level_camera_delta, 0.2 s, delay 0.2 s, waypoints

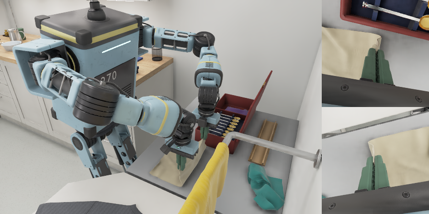R 60 652 674, 0 100 0, -86 1 51, 2. L 176 663 870, 0 100 1, 85 1 -52, 2. Base. Camera 750, -1 50 86, 100 2 0

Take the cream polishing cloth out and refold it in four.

R475500515500500500499 L480500510500500501498 B500500500
